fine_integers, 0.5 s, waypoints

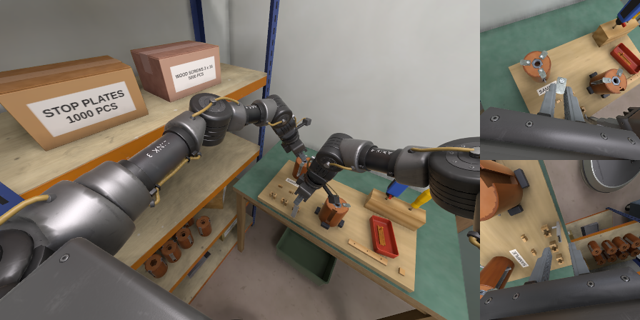R 605 -5 154, 5 16 -99, -94 34 0, 32. L 761 35 241, 34 -45 -82, -80 -61 1, 15. Base. Camera 127 37 739, 67 31 -67, 41 -91 0
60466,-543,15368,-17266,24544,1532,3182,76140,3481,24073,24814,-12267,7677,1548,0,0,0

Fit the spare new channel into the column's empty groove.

60530,-692,14544,-17270,24453,1490,3182,76103,3320,24106,24826,-12281,7676,2,6,0,3
